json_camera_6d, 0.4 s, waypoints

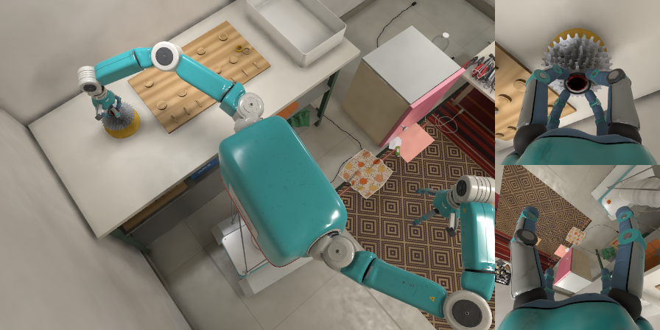R 567 140 1066, 1 37 93, -49 -81 33, 126, tips 0 -73 123, 72 0 123, 0 72 123, -72 0 123. L -539 -216 1402, 1 36 93, -68 69 -25, 38, tips 0 25 123, 25 0 123, 0 -26 123, -26 0 123. Base. Camera 1332, -1 -37 -93
{"right": {"position": [0.567, 0.140, 1.066], "rotation": [-0.873, 0.457, -0.170, -0.487, -0.808, 0.331], "gripper": 0.126, "thumb": [0.000, -0.073, 0.123], "index": [0.072, 0.000, 0.123], "middle": [0.000, 0.072, 0.123], "ring": [-0.072, 0.000, 0.123]}, "left": {"position": [-0.539, -0.216, 1.402], "rotation": [0.735, 0.630, -0.252, -0.678, 0.690, -0.252], "gripper": 0.038, "thumb": [0.000, 0.025, 0.123], "index": [0.025, 0.000, 0.123], "middle": [0.000, -0.026, 0.123], "ring": [-0.026, 0.000, 0.123]}, "base": [0.000, 0.000, 0.000]}

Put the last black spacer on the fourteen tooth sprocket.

{"right": {"position": [0.567, 0.140, 1.066], "rotation": [-0.873, 0.456, -0.171, -0.487, -0.808, 0.331], "gripper": 0.126, "thumb": [0.000, -0.073, 0.123], "index": [0.072, 0.000, 0.123], "middle": [0.000, 0.072, 0.123], "ring": [-0.072, 0.000, 0.123]}, "left": {"position": [-0.539, -0.217, 1.404], "rotation": [0.734, 0.631, -0.251, -0.679, 0.689, -0.253], "gripper": 0.023, "thumb": [0.000, 0.023, 0.122], "index": [0.023, 0.000, 0.122], "middle": [0.000, -0.023, 0.122], "ring": [-0.023, 0.000, 0.122]}, "base": [0.000, 0.000, 0.000]}
